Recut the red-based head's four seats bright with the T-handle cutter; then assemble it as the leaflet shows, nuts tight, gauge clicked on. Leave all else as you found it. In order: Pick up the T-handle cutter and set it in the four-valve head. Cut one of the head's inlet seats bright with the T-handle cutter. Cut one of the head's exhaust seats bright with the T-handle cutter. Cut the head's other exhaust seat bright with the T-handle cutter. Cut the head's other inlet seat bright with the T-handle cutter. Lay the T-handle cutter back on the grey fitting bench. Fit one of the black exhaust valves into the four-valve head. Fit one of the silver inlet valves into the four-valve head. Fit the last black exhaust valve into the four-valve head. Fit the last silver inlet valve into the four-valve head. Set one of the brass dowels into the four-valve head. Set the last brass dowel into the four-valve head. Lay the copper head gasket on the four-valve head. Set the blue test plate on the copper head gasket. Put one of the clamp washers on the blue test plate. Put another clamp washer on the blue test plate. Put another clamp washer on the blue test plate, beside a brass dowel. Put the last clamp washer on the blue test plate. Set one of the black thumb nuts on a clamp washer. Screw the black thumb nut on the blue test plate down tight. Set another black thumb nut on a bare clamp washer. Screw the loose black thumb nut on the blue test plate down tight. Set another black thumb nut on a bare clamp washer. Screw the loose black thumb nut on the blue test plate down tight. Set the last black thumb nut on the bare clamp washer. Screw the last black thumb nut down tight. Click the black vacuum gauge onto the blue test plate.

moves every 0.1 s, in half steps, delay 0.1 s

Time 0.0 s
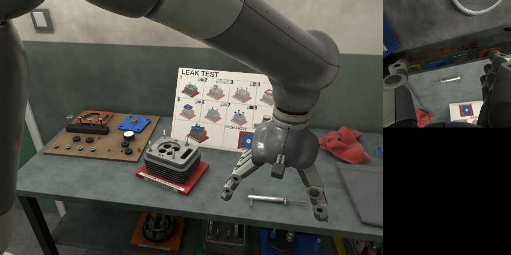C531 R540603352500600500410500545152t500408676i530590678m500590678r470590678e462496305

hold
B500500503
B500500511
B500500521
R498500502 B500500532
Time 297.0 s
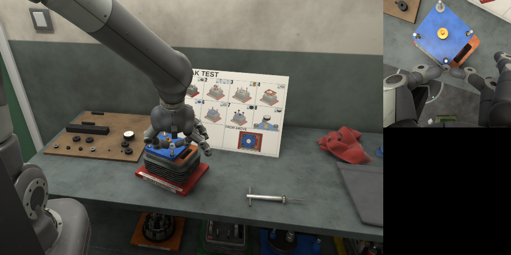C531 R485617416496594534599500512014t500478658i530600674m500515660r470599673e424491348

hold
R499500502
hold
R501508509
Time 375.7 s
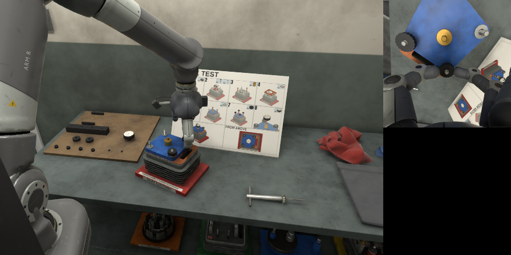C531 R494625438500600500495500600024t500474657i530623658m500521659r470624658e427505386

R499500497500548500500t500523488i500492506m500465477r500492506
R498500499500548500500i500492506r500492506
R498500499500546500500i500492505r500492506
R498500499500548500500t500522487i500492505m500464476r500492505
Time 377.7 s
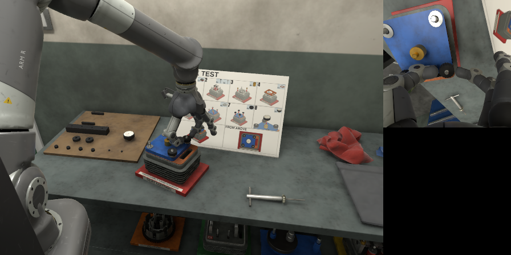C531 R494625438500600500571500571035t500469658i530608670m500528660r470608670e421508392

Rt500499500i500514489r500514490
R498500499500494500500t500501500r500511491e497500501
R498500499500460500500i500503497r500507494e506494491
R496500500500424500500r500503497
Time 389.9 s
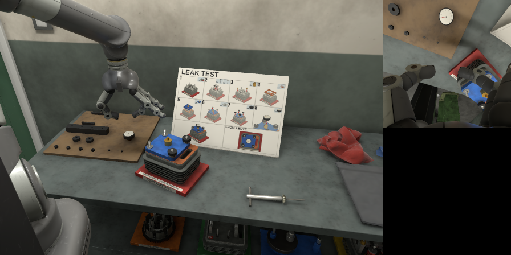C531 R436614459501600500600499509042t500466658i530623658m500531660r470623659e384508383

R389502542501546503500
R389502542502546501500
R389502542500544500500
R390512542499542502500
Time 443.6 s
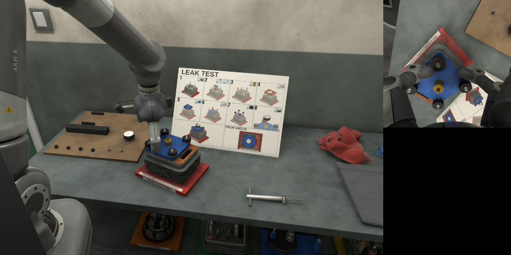C531 R466625435498600505477495597044t500463659i530625657m500530660r470625657e426495366

R451500504t500506498
R494500487498498499500
R519498475500484500500t500502500
R522498477498466499500t500499500
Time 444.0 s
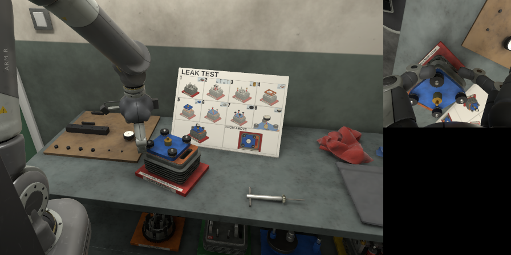C531 R459625433499600505472495596041t500467658i530625657m500531660r470625657e424494361

R520500489496440499500t500499500
R516500498496418499500
R513498499495410496500
R513498499495410496500
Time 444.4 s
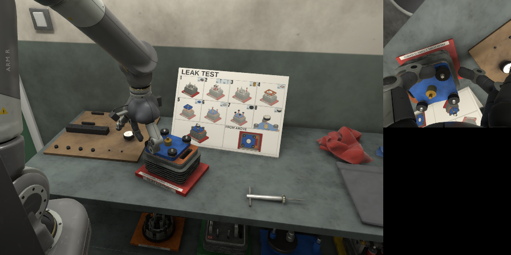C531 R462625431499600501425498566042t500466658i530625657m500531660r470625657e426494362

R513498501497430497500
R508500501499454497500
R504500500501476498500
R502500501500492500500
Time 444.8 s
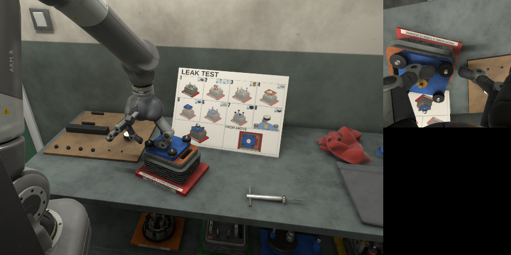C531 R464625431500600500405500533042t500466658i530625657m500531660r470625657e427494363

R500500500
hold
Rt500504500m500497500
Rt500506500m500495500
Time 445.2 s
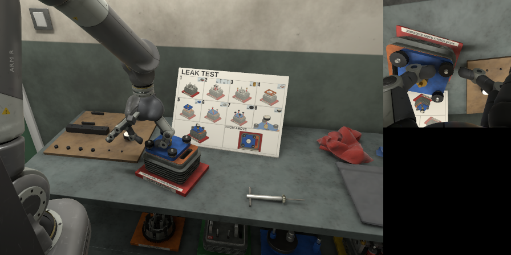C531 R464625431500600500405500532042t500466658i530625657m500531660r470625657e427495363

R503500499m500495500
Rt500504500m500495500
Rt500503500m500495500
Rm500495500
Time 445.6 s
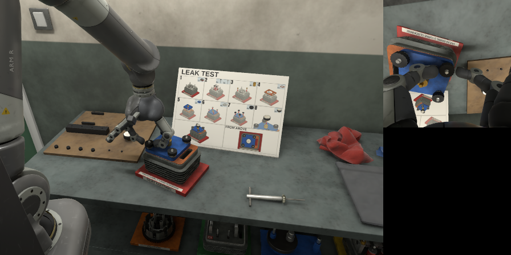C531 R465625431500600500405500532030t500472658i530625657m500525660r470625657e427495363

R500500500500502500500t500503500m500495500
R500500500500516500500t500503500m500499500
R500500500500536500500t500499500
R500500500500546500500t500506497i500497502m500488494r500497502
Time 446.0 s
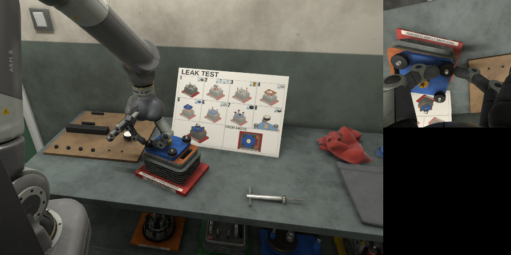C531 R465625431500600500409500541026t500474658i530625657m500523661r470625657e427495363

R500500500500546500500t500515492i500493506m500473485r500494505
R500500500500546500500t500523486i500493506m500464474r500493506
R503500499500546500500i500492506m500466476r500492506
R501500498500546500500t500523487i500492506m500465476r500492506
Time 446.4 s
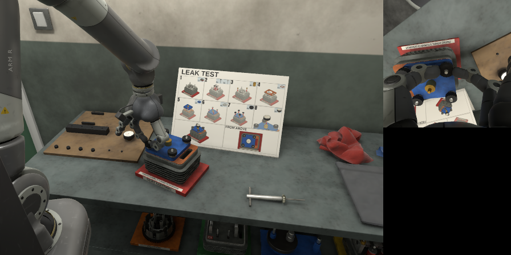C531 R464624431500600499432500573022t500475657i530617663m500520659r470617663e426495363

R501500498500548500500i500492506r500492506
R501500498500548500500i500492505r500492505
R501502498500548500500i500492505m500464475r500492505
R501502498502548501500t500522486i500492505r500492505
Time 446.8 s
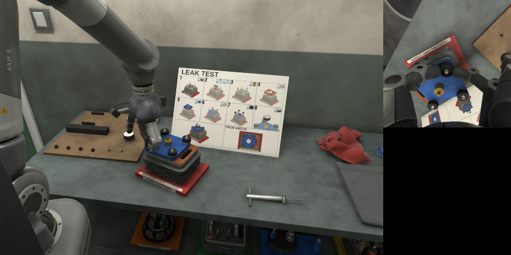C531 R464624431500600499461501592021t500476658i530607670m500521660r470607670e425495364

R501502498502548501500i500492505r500492505
R501502498500534500500i500493504r500492504
hold
hold
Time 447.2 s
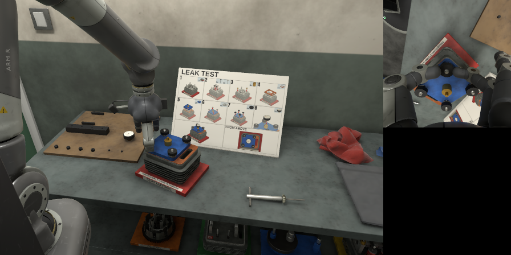C531 R464624431500600500483501599021t500476658i530599675m500521660r470598675e425495364

R500500500500500500500r500497501
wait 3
Rt500521487i500499500m500465476
Rt500511494m500481490
Rt500499500i500501500m500499500
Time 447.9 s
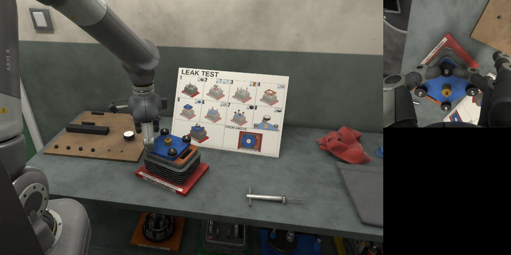C531 R464624431500600499482501598021t500476658i530597675m500520660r470595676e425495364

Rt500498500i500501500m500501500
Rt500497500m500503500
Rt500496500m500504500
Rt500493501i500508495m500507500r500510495
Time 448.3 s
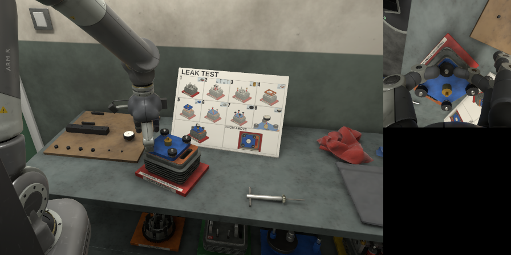C531 R464624431500600499483501598027t500473658i530599675m500523660r470595676e425495364

Rt500494500i500514491m500507499r500519489
Rt500497500i500519487m500504499r500520488
Ri500516489m500501500r500518488
Ri500512491r500511492
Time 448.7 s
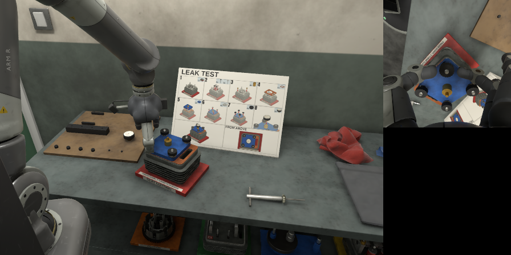C531 R464624431500600499483501599037t500469657i530617663m500529660r470616664e425495364

R500500500500478500500i500507494r500508494
R500502500500440500500i500504496
R500502500500414500500r500503497
R500500500500406500500r500501499
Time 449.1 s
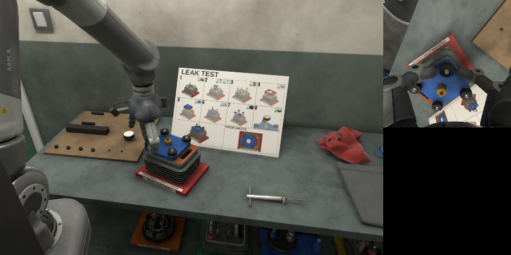C531 R464624431500600500454500589037t500469658i530623658m500529660r470624658e425495364

R498500499500406500500
R500500500500406500500
R500500500500432500500
R500500500500470500500
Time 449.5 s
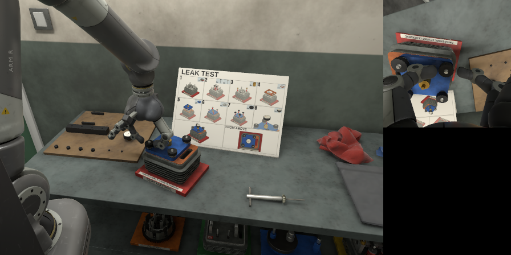C531 R464624431500600500408500539037t500469658i530624657m500529660r470625657e427494363

hold
hold
Rt500505500m500495500
R503500499
Rm500495500
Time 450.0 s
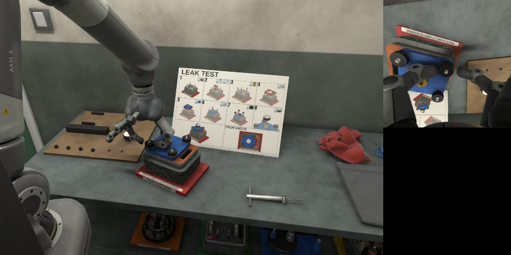C531 R464625431500600500405500532033t500471658i530624657m500527660r470625657e427494363

Rt500503500m500495500
Rt500503500m500495500
R500500500500504500500m500500499
R500500500500520500500t500502499i500500501m500493497r500499501
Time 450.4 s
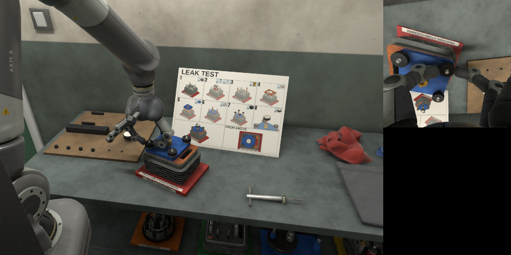C531 R465625431500600500406500533025t500474658i530624657m500523661r470625657e427494363

R500500500500538500500t500511494i500496504m500479488r500495504
R500500500500546500500t500519489i500493506m500467479r500493506
R500500500500548500500t500521487i500493506m500465476r500493506
R500500500499548502500t500523487i500492506m500464476r500492506
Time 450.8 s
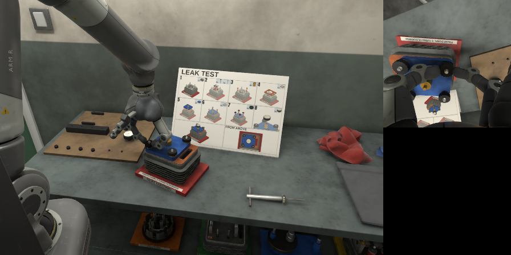C531 R465624431500600500416500554023t500475657i530621660m500521659r470621660e426494363

R501502498499548502500i500492506r500492506
R502502501500548500500i500492506r500492506
R502504501500548500500i500492505r500492505
R500504500500548500500i500492505m500464475r500492505
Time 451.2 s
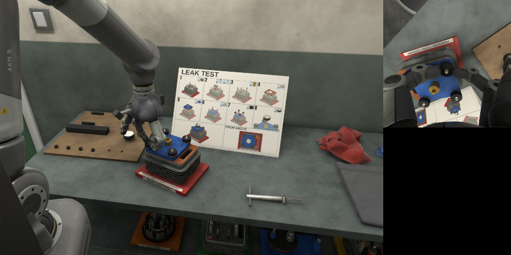C531 R465624431500600499443500582022t500476658i530611668m500521660r470611668e426495364

R500504500500550500500i500492505
R501506498500552500500t500523486i500492504r500493504
R502506501500548500500
R502506501500530500500
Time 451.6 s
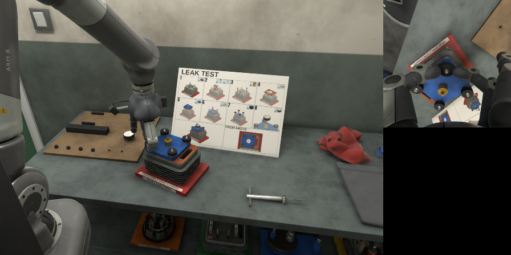C531 R464624431500600499475501597022t500476658i530601674m500521660r470602673e425495364

R501508498i500495502r500497501
hold
hold
R500500500500500500500r500497501
